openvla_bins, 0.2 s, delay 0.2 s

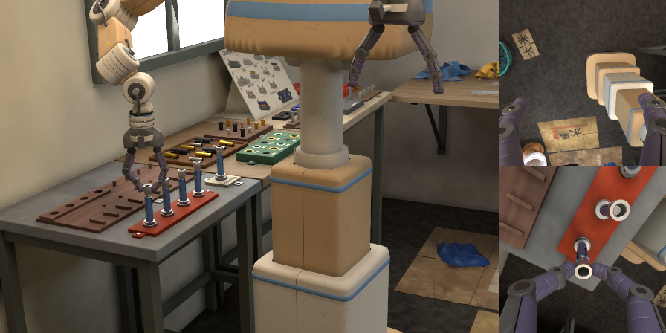R -243 46 1664, 4 95 30, 100 -4 0, 14, tips 0 -15 145, 0 16 146. L 239 -139 1159, 3 95 30, -84 -14 53, 126, tips 0 75 146, 0 -74 147. Base. Camera 641, -3 -95 -30

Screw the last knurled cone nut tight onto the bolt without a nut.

128 129 128 131 208 153 1 128 128 128 128 128 128 128 128 128 128 128 128 255 128 128 128 128 128 128 128 128 128
